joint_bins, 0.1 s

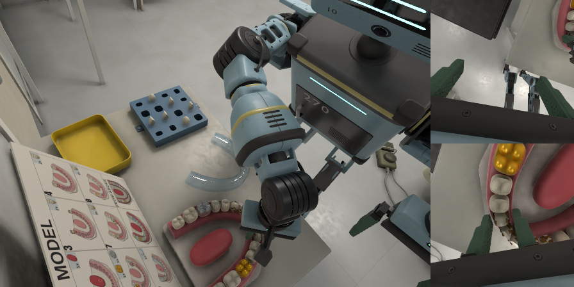R joints 137 -9 -110 62 -64 78 28, 534 96 60, -1 0 -100, 62 -79 0, 31. L joints 155 53 -100 106 -65 101 -126, 462 273 224, 0 0 -100, 0 -100 0, 110. Torso joints 356. Base. Camera 788 126 644, -48 -38 -79, -73 67 12

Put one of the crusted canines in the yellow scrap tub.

128 128 128 128 128 128 128 1 128 128 128 128 128 128 128 255 128 128 128 128
